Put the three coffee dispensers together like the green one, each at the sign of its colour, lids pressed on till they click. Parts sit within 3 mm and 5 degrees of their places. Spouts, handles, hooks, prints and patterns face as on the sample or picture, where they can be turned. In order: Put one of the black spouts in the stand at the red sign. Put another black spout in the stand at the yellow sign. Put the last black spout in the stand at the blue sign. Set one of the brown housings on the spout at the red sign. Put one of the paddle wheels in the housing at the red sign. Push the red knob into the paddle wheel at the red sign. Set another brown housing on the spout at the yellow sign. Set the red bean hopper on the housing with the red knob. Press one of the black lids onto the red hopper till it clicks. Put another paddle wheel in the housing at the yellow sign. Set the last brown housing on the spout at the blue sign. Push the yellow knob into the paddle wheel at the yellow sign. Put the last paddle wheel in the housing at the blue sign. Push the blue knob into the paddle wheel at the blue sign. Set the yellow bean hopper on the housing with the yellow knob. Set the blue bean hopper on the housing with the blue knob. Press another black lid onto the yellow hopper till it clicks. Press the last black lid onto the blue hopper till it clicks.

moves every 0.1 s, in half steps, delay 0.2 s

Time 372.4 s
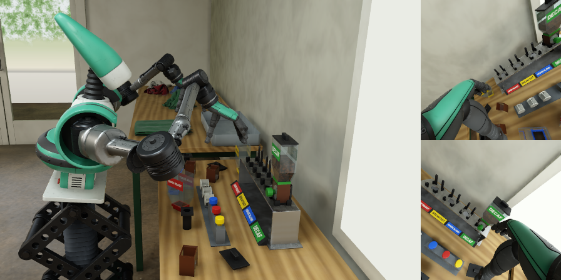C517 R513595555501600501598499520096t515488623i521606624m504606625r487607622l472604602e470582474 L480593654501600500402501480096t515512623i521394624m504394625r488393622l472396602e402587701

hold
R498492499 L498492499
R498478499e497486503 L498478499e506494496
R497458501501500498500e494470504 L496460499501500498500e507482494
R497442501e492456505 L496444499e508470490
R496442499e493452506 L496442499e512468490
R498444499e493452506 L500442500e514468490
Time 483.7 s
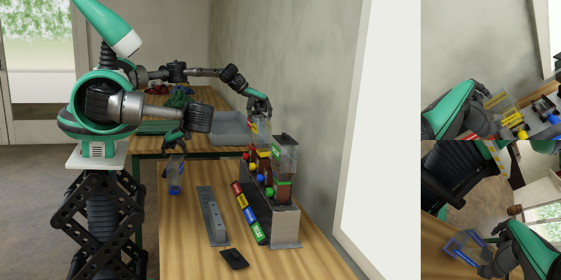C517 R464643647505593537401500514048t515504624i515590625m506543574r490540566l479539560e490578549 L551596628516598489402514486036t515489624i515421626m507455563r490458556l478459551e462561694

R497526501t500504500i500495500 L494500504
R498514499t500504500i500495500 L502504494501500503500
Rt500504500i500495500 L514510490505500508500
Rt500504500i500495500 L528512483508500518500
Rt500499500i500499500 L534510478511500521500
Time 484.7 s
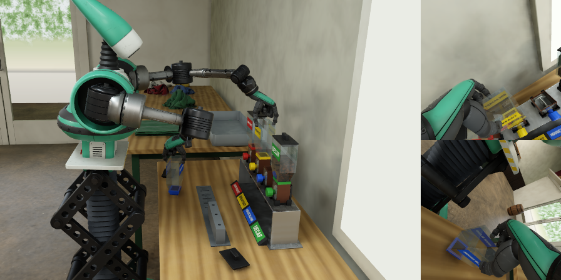C517 R464649647505593537401500513036t515511624i515580625m506544573r490540564l479539558e489581550 L556599626503600495401502486036t515489624i515421626m507455563r490458556l478459551e468560685

Rm500500497
Rm500500497r500500497l500500498
Rm500500497r500500497l500500498
R500496500 L498500499t501491500i501509499r500499500
R499484497502502501500m500500497r500501498l500501498 Lt500497500i500503500
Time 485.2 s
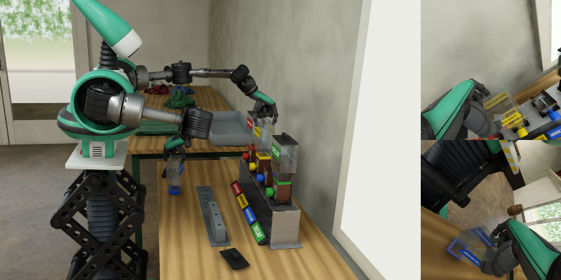C517 R464649647505593537401500513035t515512624i515580625m506544568r490540560l479540554e489581550 L556599627503600495401503486036t515489624i515421626m507455563r490458556l478459551e468560685

R501470492502506501500 Lt500501500i500499500r500501500
R504462478502516501500e511468464 Lt500501500r500501500
R508462467502526501500t501512499m500501498r499501499l500501499 L500494500t500502500i500498500
R511460453501532503500 L498480499t500502500i500498500
R513456447503536503500 L498462499t500496500i500503500m500502511r500502510l501502509e498476499
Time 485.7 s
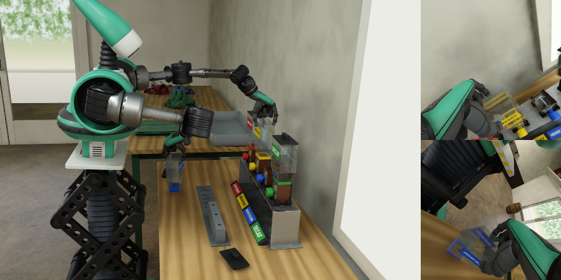C517 R464644645508592538402500521035t515512624i515580625m506544564r490541558l479541552e491576543 L556599627504600495401503486038t515490624i515419626m507455563r490458556l478459551e468560685

R517454442503540503500r500501499 L494444504t500490500i500509500
R519454443503540503500e495446417 L490434515502500501500t500488500i500511500
R520454446501540503500 L475436533t500489500i500512500
R523454449501540503500 L459448553t500490500i500506500
R523456449503540503500 L440472574t500501500
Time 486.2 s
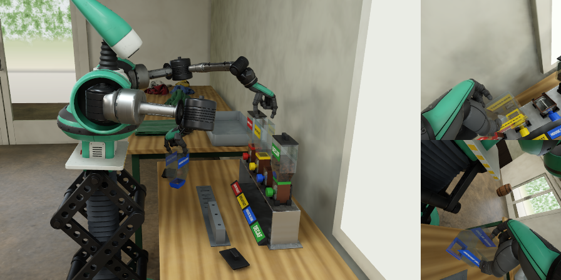C517 R469633631518592536414496551036t515512624i515580625m506545563r490542556l478542551e491564523 L555588629504600495401503486024t515482625i515427626m507457574r490460566l479461560e466554687

R527456450503540503500 L429490587502502501500t500496499i500507498r500499499l500500499
R529454451503540503500e468444437 L424510589504504501500t500499500i500502500r500499500l500501500
R531454452501540503500 L420524588506504502500t500498500i500502500
R531452452501540503500 L420536583507504503500t501495499i501505499m500500499r500500499l500500499
R532454454501540503500 L419546579507504503500t500499500i499500500m500500501r500501500l500499500
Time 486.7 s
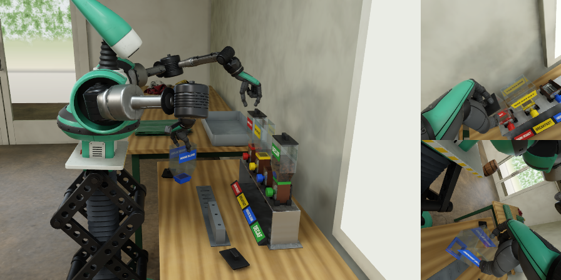C517 R476622619527591531436493577036t516512624i515580625m506545563r490542556l478541551e484551506 L539584648504600497401503488014t515475624i515435625m507457574r490459566l479461560e449555706

R536452456503540503500 L421550575506506502500t500498500i500498500
R538454456503540503500 L420556572506506502500i499496501r500500501l501500501
R539454459501540503500 L421560569506504502500
R542452462501540503500 L420564564506504502500
R543452465501540503500 L422568560506504502500
